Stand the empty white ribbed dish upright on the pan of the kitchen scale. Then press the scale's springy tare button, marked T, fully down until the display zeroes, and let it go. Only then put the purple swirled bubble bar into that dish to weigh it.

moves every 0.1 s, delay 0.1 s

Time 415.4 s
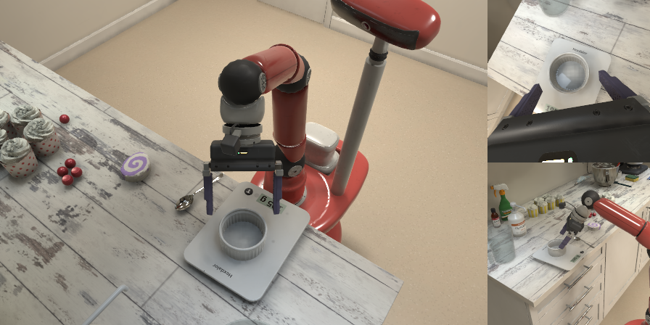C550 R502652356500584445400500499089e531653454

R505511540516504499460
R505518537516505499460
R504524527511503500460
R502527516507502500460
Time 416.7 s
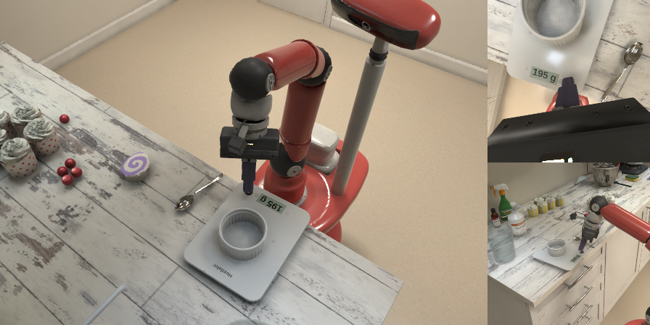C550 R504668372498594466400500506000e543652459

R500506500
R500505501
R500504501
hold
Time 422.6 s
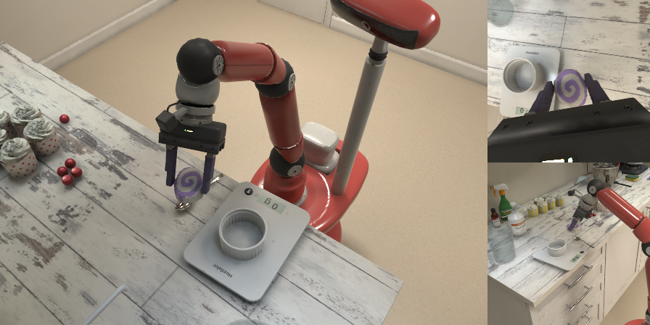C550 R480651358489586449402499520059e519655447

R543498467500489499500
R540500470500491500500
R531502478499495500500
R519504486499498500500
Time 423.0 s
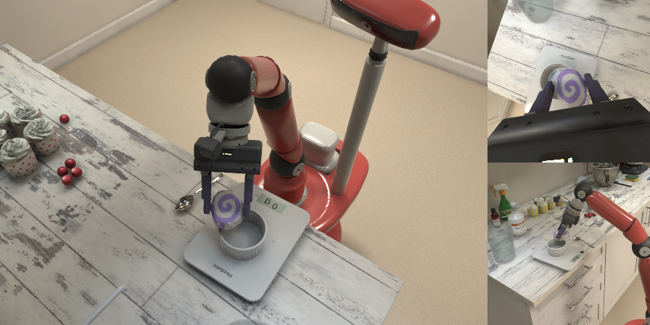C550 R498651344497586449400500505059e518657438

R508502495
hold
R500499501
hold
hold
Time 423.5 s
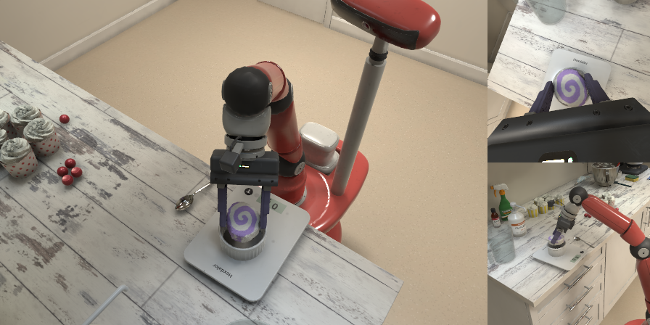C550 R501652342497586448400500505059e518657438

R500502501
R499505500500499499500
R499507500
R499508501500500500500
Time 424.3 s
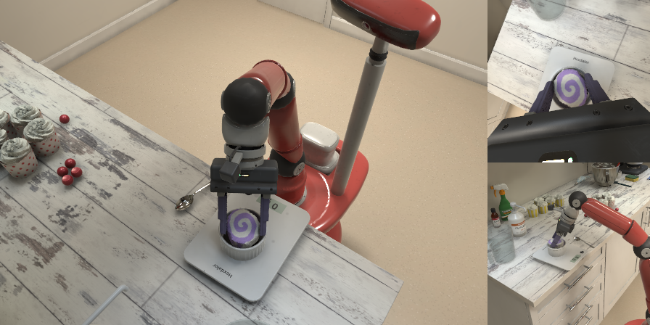C550 R501657341498586448400500504059e520656442

hold
hold
R500499501500500500510
R500499501500500500508
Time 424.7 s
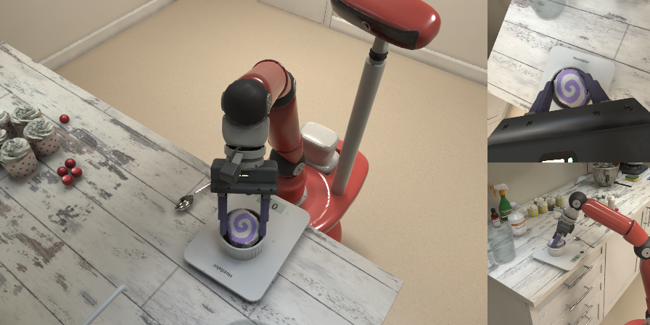C550 R501657341498586449400500504059e520656442

hold
hold
R500498503
R500491507
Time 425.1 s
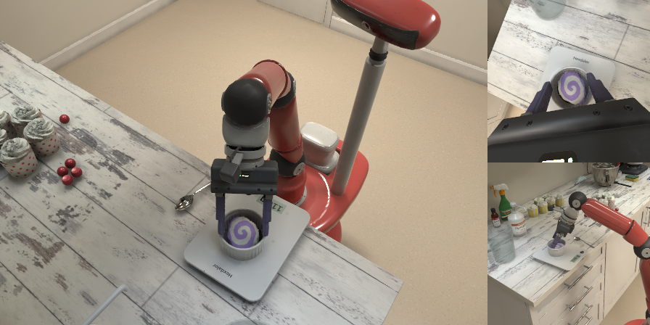C550 R501657341498586449400500504067e520656442

R500483513500500500540
R501477521500500500540
R501475528500500500537
R501477534
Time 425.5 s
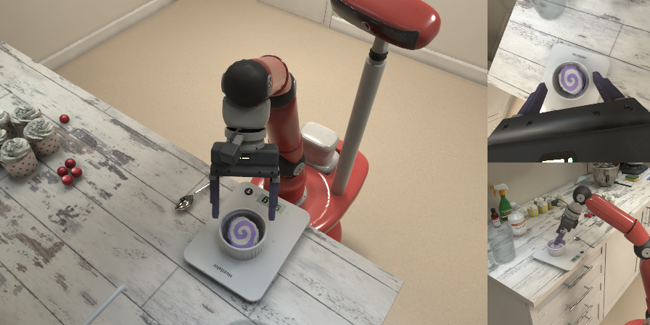C550 R502649349498586449400500504102e521655443

R501483534
R501488529
R501492521
R500496512
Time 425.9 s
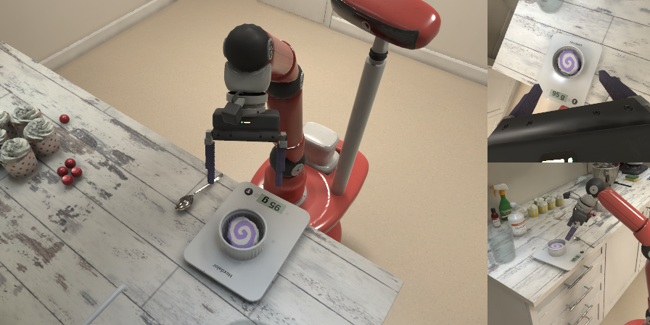C550 R502643361498586449400500504110e526654449

hold
hold
hold
hold
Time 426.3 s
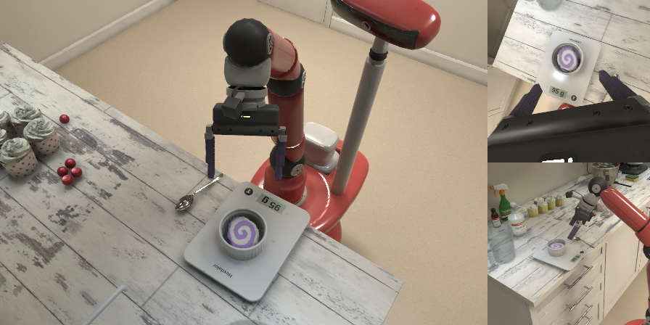C550 R502643361498586449400500504110e526653450

hold
hold
hold
hold
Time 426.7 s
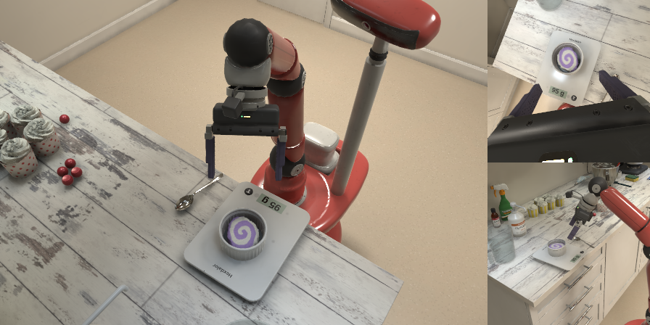C550 R502643361498586449400500504110e526653450

hold
hold
hold
hold
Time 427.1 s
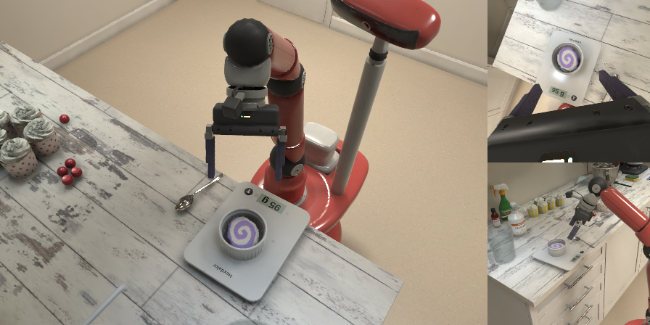C550 R502643361498586449400500504110e526653450

done
